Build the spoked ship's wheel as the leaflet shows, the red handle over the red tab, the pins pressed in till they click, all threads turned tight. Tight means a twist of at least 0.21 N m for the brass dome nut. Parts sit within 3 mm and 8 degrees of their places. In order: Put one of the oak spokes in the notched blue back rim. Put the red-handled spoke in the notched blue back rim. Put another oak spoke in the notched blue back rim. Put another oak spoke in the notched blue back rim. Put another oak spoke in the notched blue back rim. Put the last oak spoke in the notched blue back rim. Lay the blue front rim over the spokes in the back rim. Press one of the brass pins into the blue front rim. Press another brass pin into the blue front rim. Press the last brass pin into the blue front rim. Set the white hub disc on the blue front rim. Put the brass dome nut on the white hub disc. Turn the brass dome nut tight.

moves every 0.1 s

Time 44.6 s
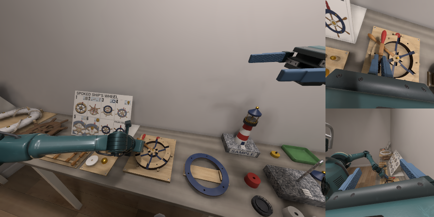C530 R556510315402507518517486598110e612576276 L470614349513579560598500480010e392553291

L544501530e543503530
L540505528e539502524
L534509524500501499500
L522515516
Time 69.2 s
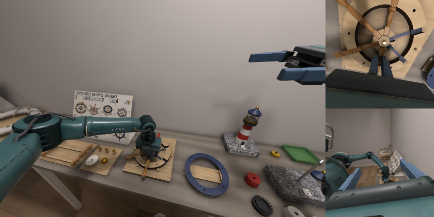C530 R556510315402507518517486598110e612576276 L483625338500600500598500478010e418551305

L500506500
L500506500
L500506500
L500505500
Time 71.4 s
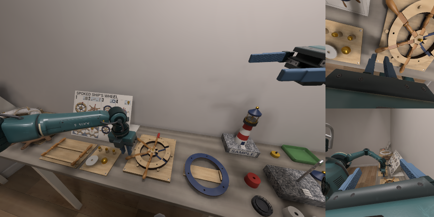C530 R556510315402507518517486598110e612576276 L455615338500600500598500478023e394544293

L446500500
L446499500
L446499500
L446499500
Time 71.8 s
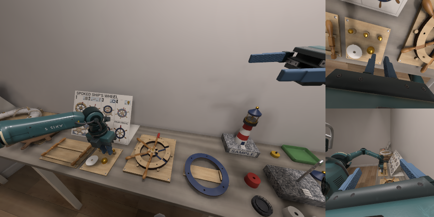C530 R556510315402507518517486598110e612576276 L428614338500600500598500478023e381544281

L446500500
L447500500
L447500500e486498480
L450502500e490497483
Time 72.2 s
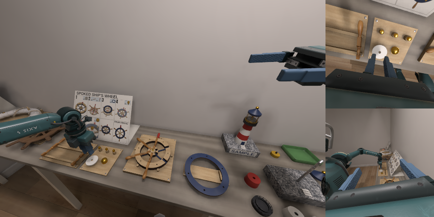C530 R556510315402507518517486598110e612576276 L405614338500600500598500478023e374544271

L456505500
L465510500
L477515500
L489515501
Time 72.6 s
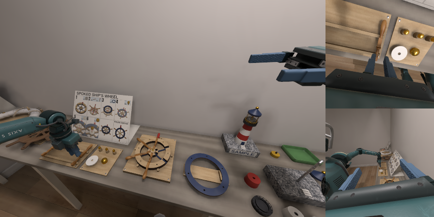C530 R556510315402507518517486598110e612576276 L390618338501600500598499478023e372546267

L496510501
L500505500
hold
hold
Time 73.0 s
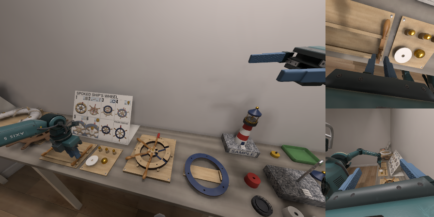C530 R556510315402507518517486598110e612576276 L389621338500600500598500478023e372547267

hold
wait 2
L499504500
L499509500
L499513500
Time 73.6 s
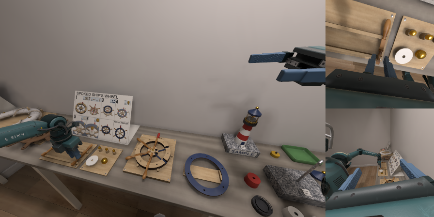C530 R556510315402507518517486598110e612576276 L389623338500600500598500478023e372547268

L500514500
L500513499
L500510499
L500505500
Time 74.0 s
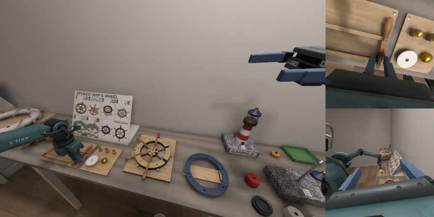C530 R556510315402507518517486598110e612576276 L389628338500600500598500478023e373549269

L500502500
hold
L500500500500500500477
hold
hold
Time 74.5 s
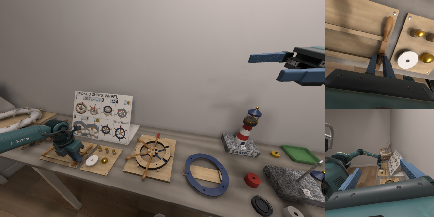C530 R556510315402507518517486598110e612576276 L389629338500600500598500478018e373549269

L500500500
hold
hold
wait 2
L500492500
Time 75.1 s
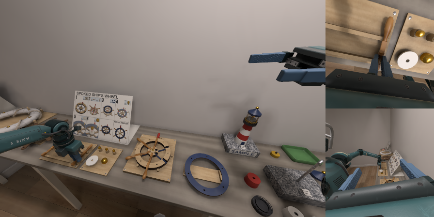C530 R556510315402507518517486598110e612576276 L389628338500600500598500478010e373549269

L501483500500501500500
L507475501500504500500
L515473501500509500500
L524477501500514500500
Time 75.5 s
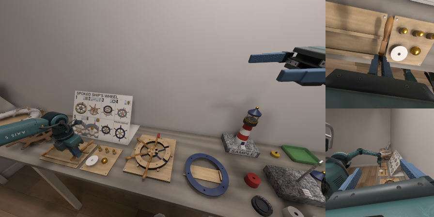C530 R556510315402507518517486598110e612576276 L393618338500600501595500469010e372546268

L530485500499517500500
L533492501499518500500
L533496502500519500500e507496513
L534499501500519500500e507496514
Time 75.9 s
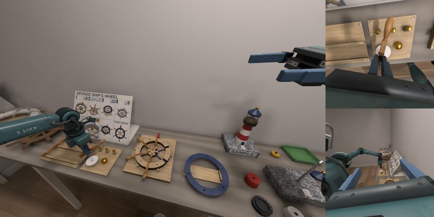C531 R558511319402507516515486598110e615577281 L407616339500600500586500449010e378545273

L534500501500519500500e509498514
L533501501500519499500e510500514
L533500502500519499500
L533500501500519500500
